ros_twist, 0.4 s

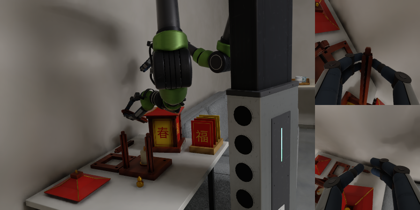R 599 -47 1216, 54 54 -64, 71 -71 0, 13, tips 0 -16 145, 12 14 146, -12 14 146. L 400 204 1051, 78 42 -46, 60 -31 74, 13, tips 0 14 144, 12 -16 146, -12 -16 147. Base. Camera -578 819 1299, 77 -61 -19, -64 -77 -8

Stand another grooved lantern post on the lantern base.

right_twist: {linear: {x: 0.000, y: 0.000, z: 0.000}, angular: {x: 0.00, y: 0.00, z: 0.00}}
right_gripper: {position: 0.013}
right_thumb: {thumb_x: 0.000, thumb_y: 0.000, thumb_z: 0.000}
right_index: {index_x: 0.000, index_y: 0.000, index_z: 0.000}
right_middle: {middle_x: 0.000, middle_y: 0.000, middle_z: 0.000}
left_twist: {linear: {x: -0.008, y: -0.074, z: -0.060}, angular: {x: 1.59, y: 0.02, z: -0.52}}
left_gripper: {position: 0.000}
left_thumb: {thumb_x: 0.000, thumb_y: 0.000, thumb_z: 0.000}
left_index: {index_x: 0.000, index_y: 0.000, index_z: 0.000}
left_middle: {middle_x: 0.000, middle_y: 0.000, middle_z: 0.000}
cmd_vel: {linear: {x: 0.000, y: 0.000}, angular: {z: 0.000}}
